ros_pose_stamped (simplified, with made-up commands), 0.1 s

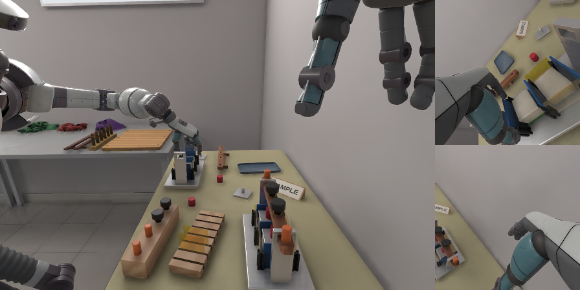R 680 -611 430, 0 0 -100, 100 0 0, 119, tips 21 -14 152, 30 130 154, 6 130 155. L 691 208 86, 10 23 -97, -91 42 0, 51, tips 21 -9 153, 21 -107 155, 9 -54 86. Base. Camera 446 -784 461, 35 88 -32, 93 -37 -2
right_pose: {position: {x: 0.6795, y: -0.6115, z: 0.4301}, orientation: {x: -0.707, y: -0.707, z: 0.001, w: 0.000}}
right_gripper: {position: 0.1190}
right_thumb: {thumb_x: 0.0213, thumb_y: -0.0136, thumb_z: 0.1519}
right_index: {index_x: 0.0299, index_y: 0.1296, index_z: 0.1536}
right_middle: {middle_x: 0.0057, middle_y: 0.1303, middle_z: 0.1545}
left_pose: {position: {x: 0.6906, y: 0.2078, z: 0.0861}, orientation: {x: -0.535, y: 0.836, z: 0.069, w: 0.104}}
left_gripper: {position: 0.0507}
left_thumb: {thumb_x: 0.0208, thumb_y: -0.0091, thumb_z: 0.1532}
left_index: {index_x: 0.0211, index_y: -0.1066, index_z: 0.1547}
left_middle: {middle_x: 0.0087, middle_y: -0.0539, middle_z: 0.0863}
base: {forward: 0.0000, left: 0.0000, turn_left: 0.000}

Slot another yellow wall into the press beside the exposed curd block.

right_thumb: {thumb_x: 0.0212, thumb_y: -0.0135, thumb_z: 0.1519}
right_index: {index_x: 0.0300, index_y: 0.1295, index_z: 0.1536}
right_middle: {middle_x: 0.0057, middle_y: 0.1302, middle_z: 0.1545}
left_gripper: {position: 0.0505}
left_thumb: {thumb_x: 0.0212, thumb_y: -0.0098, thumb_z: 0.1532}
left_index: {index_x: 0.0211, index_y: -0.1063, index_z: 0.1547}
left_middle: {middle_x: 0.0087, middle_y: -0.0547, middle_z: 0.0917}
base: {forward: -0.0001, left: 0.0001, turn_left: 0.000}
